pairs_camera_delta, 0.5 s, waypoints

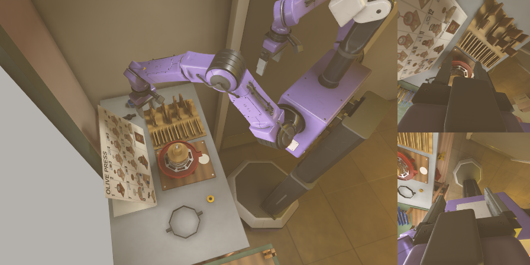R 265 -258 924, -2 52 86, 70 -60 38, 94. L -213 -92 1013, -2 52 86, 70 -60 38, 53. Base. Camera 1085, 2 -52 -86

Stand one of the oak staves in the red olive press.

R: position x=-2 y=-1 z=+1 rotation rx=-0.1 ry=+0.1 rz=+0.0 | L: position x=-4 y=-8 z=+30 rotation rx=-0.2 ry=+2.9 rz=+4.6 grip=-24 | base forward=+0 left=+0 turn_left=+0.0
